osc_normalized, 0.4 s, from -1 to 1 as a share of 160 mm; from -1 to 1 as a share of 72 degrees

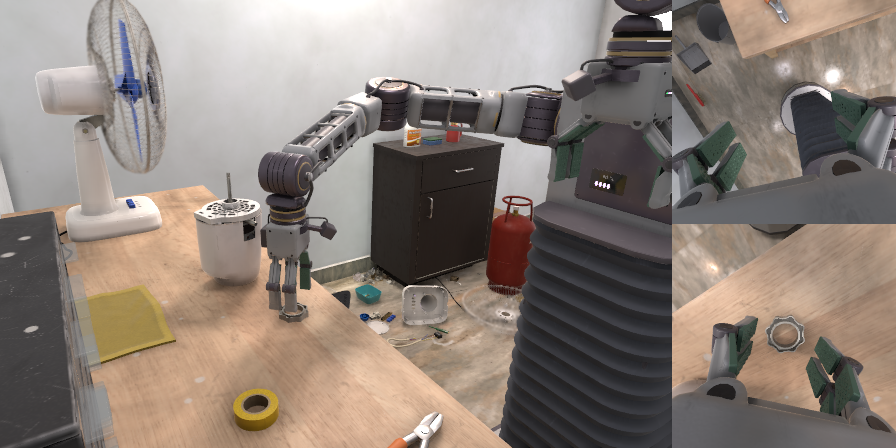R 672 -283 48, 0 0 -100, 70 71 0, 75. L 437 136 322, -1 0 -100, 0 -100 0, 112. Camera 1003 439 490, -48 -80 -36, -86 51 0

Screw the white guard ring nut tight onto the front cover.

[0.003, -0.001, -0.017, 0.000, 0.000, -0.003, -0.34, 0.000, 0.000, 0.000, 0.000, 0.000, 0.000, -1.00]
